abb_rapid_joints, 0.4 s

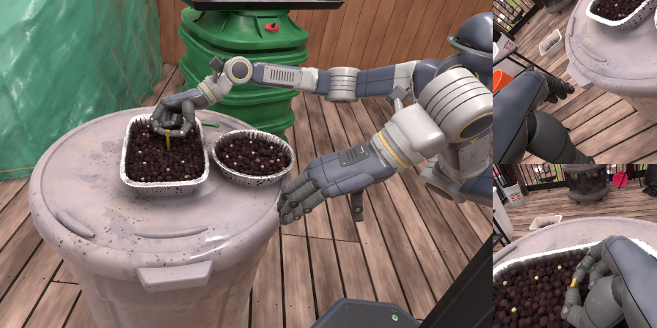R joints 42 66 -68 61 85 -41 27, 703 -188 887, 16 71 -69, 98 -18 4, 2, tips 18 34 107, 18 57 109, 7 45 62, -10 42 56, -22 42 51. L joints -79 65 55 127 -65 -101 -29, 390 86 963, 0 0 -100, -100 0 0, 96, tips 15 12 123, 21 -106 124, 4 -106 125, -13 -107 122, -28 -104 102. Torso joints 488. Camera 529 478 1327, -2 -81 -59, -99 -5 11
T_ROB_R: MoveAbsJ [41.9,65.7,-68.5,60.7,84.5,-41.3,27.2], vmax, fine, tool0;
T_ROB_R: g_MoveTo 2.4;
T_ROB_R: Set_thumb [18.3,33.6,106.7];
T_ROB_R: Set_index [18.3,56.9,108.5];
T_ROB_R: Set_middle [6.7,44.9,62.3];
T_ROB_R: Set_ring [-10.4,42.1,56.1];
T_ROB_R: Set_little [-22.0,41.9,50.9];
T_ROB_L: MoveAbsJ [-79.0,64.6,55.3,127.1,-64.8,-100.8,-28.6], vmax, fine, tool0;
T_ROB_L: g_MoveTo 96.0;
T_ROB_L: Set_thumb [15.1,12.0,123.1];
T_ROB_L: Set_index [21.1,-105.7,124.2];
T_ROB_L: Set_middle [4.0,-106.2,125.3];
T_ROB_L: Set_ring [-12.5,-106.9,121.5];
T_ROB_L: Set_little [-28.1,-104.4,102.2];
Set_torso [487.9];

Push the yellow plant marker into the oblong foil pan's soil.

T_ROB_R: MoveAbsJ [41.7,64.5,-68.4,59.9,84.4,-40.7,25.8], vmax, fine, tool0;
T_ROB_R: g_MoveTo 0.0;
T_ROB_R: Set_thumb [19.8,50.5,97.1];
T_ROB_R: Set_index [22.3,40.0,96.5];
T_ROB_R: Set_middle [6.7,44.9,62.2];
T_ROB_R: Set_ring [-10.6,42.4,56.0];
T_ROB_R: Set_little [-21.6,41.9,50.7];
